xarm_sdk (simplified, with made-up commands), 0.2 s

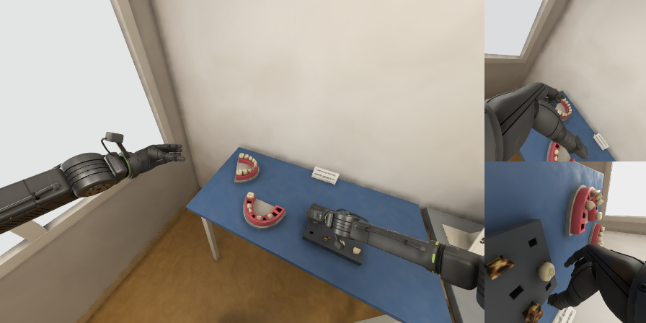R 544 -295 79, 55 -46 -70, 40 88 -25, 37, tips 13 5 105, 13 74 106, 5 36 62, -9 34 55, -18 33 50. L 505 207 430, 37 -89 -26, -85 -44 29, 81, tips 13 10 103, 18 -89 104, 3 -89 105, -11 -90 102, -24 -88 86. Base. Camera 137 5 739, 74 4 -67, 6 -100 0
right.set_servo_cartesian([544.0, -295.1, 78.6, -160.0, 42.1, 169.0])
right.set_gripper_position(394)
right.move_thumb(13.0, 5.1, 104.6)
right.move_index(12.8, 73.7, 105.7)
right.move_middle(5.4, 36.4, 62.4)
right.move_ring(-8.6, 34.0, 55.4)
right.move_little(-17.7, 33.3, 49.7)
left.set_servo_cartesian([505.5, 207.2, 429.7, 131.8, -67.1, -16.8])
left.set_gripper_position(850)
left.move_thumb(12.7, 10.3, 103.3)
left.move_index(17.8, -89.0, 104.3)
left.move_middle(3.3, -89.5, 105.3)
left.move_ring(-10.6, -90.1, 102.1)
left.move_little(-23.6, -87.9, 85.7)
base.move(0.0, 0.0, 0.0)

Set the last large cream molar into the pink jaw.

right.set_servo_cartesian([544.1, -296.5, 74.5, -159.8, 42.1, 168.9])
right.set_gripper_position(392)
right.move_thumb(12.8, 5.6, 104.6)
right.move_index(12.8, 73.2, 105.7)
right.move_middle(5.4, 36.5, 61.8)
right.move_ring(-8.7, 33.9, 55.3)
right.move_little(-17.4, 33.4, 49.8)
left.set_servo_cartesian([505.4, 207.4, 429.7, 131.7, -67.1, -16.6])
base.move(0.0, -0.1, 0.0)
